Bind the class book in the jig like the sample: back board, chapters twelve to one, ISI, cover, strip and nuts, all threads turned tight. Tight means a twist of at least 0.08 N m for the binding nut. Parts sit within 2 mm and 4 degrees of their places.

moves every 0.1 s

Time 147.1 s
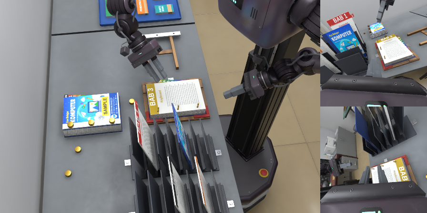C555 R500764465554564445422563498022e478685570 L553772454414551492512536593000e668704421

R521482476495498517500
R521482475495498518500
R522483470495498518500
R522484461495498516500
R519486454496499513500
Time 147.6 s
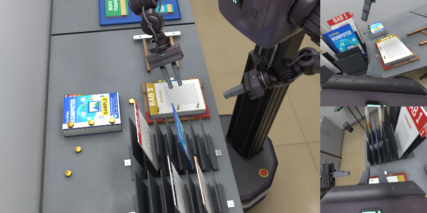C555 R512755449533573440407534490022e474688562 L553772454414551492512536593000e668704421

R515491449497499508500
R512496447499499505500e486514440
R510498446500500502500e491511438
R508499446e497510442
R508499447e502507445
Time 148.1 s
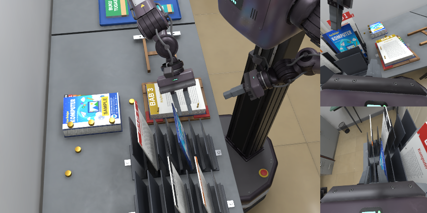C555 R517753419528574439404526488022e468696530 L553772454414551492512535593000e668704421

R508499448e506504445
R508499447e509502447
R508499447
R508499447
R508505454
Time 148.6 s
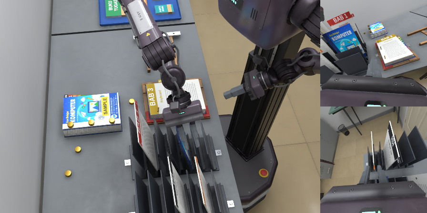C555 R522753389528574439404526488022e474697500 L553772454414551492512535593000e668704422

R509516467
R508522482
R506521495
R503515502
R501506503
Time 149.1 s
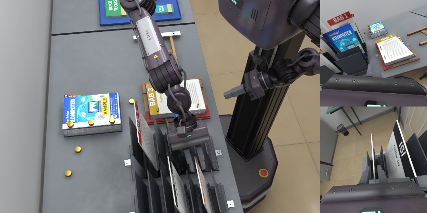C555 R525762378528574439404526488022e480700491 L553772454414551492512535593000e668704422

R500501502
hold
hold
hold
hold
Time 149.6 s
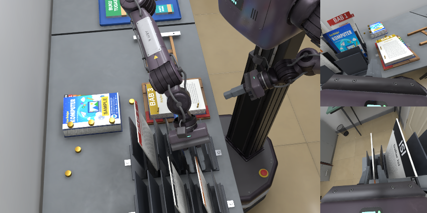C555 R525763378528574439404526488022e480701491 L553772453414551492512535593000e668704421

R500499503
R500499504
hold
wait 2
R500499501500500500478
hold
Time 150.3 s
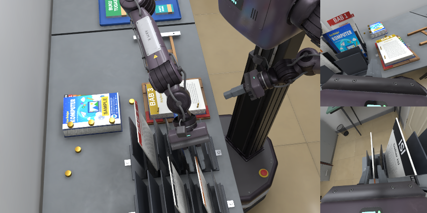C555 R525763379527574439404526488022e480701491 L553772454414551492512535593000e668704421

hold
hold
hold
hold
R500496501
R498490501
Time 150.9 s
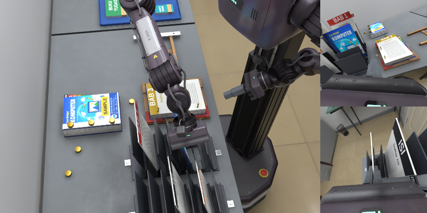C555 R525763379528574439404526488003e480701491 L553772454414551492512535593000e668704421

R497485501
R496483501
R496486501
R498493501499500500500
hold
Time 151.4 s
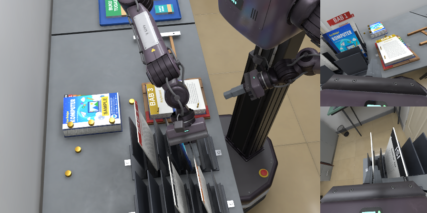C555 R523756379528574439404526488003e478698492 L553772454414551492512535593000e668704421

hold
R504492502
R506483505
R501470512
R494462521
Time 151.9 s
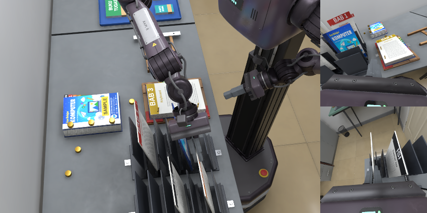C555 R525749381527574439404526488003e476695493 L553772453414551492512535593000e668704421

R491470534
R490482545
R491492552
R493498555
R495500554
